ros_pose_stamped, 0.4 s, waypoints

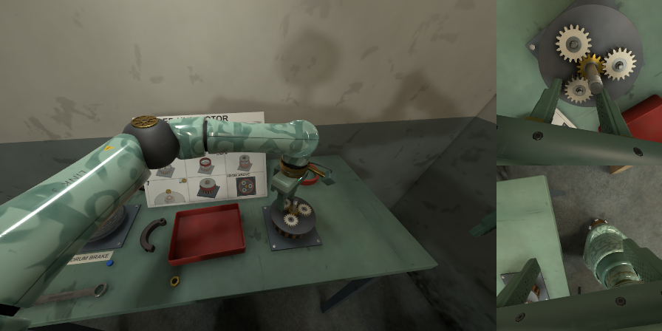R 319 -356 233, 0 -1 -100, -92 -38 1, 110. L 501 -43 88, 0 0 -100, -84 54 0, 46. Base. Camera 175 14 483, 76 13 -64, 17 -99 0
right_pose: {position: {x: 0.3190, y: -0.3561, z: 0.2334}, orientation: {x: 0.831, y: -0.556, z: 0.002, w: 0.006}}
right_gripper: {position: 0.1100}
left_pose: {position: {x: 0.5005, y: -0.0431, z: 0.0885}, orientation: {x: 0.479, y: -0.878, z: 0.002, w: 0.001}}
left_gripper: {position: 0.0458}
base: {forward: 0.0000, left: 0.0000, turn_left: 0.000}

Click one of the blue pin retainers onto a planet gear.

right_pose: {position: {x: 0.3185, y: -0.3560, z: 0.2337}, orientation: {x: 0.831, y: -0.556, z: 0.002, w: 0.006}}
left_pose: {position: {x: 0.4788, y: 0.0242, z: 0.1185}, orientation: {x: 0.555, y: -0.832, z: 0.001, w: -0.001}}
base: {forward: 0.0003, left: 0.0000, turn_left: 0.000}
